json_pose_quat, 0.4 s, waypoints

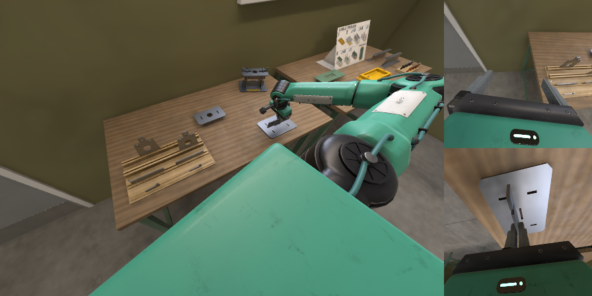R 365 -693 58, -7 -36 -93, 98 -22 1, 5. L 555 355 300, 72 -28 -63, -40 -92 -6, 110. Base. Head -41 54. Camera 109 -50 627, 45 -38 -81, -65 -76 0
{"right": {"position": [0.365, -0.693, 0.058], "rotation": [0.121, 0.767, 0.614, -0.141], "gripper": 0.005}, "left": {"position": [0.555, 0.355, 0.300], "rotation": [0.063, 0.882, -0.195, 0.425], "gripper": 0.110}, "base": [0.000, 0.000, 0.000], "head": [-0.709, 0.938]}

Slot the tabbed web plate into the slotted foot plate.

{"right": {"position": [0.365, -0.692, 0.054], "rotation": [0.122, 0.767, 0.614, -0.141], "gripper": 0.000}, "left": {"position": [0.556, 0.355, 0.299], "rotation": [0.063, 0.882, -0.194, 0.425]}}
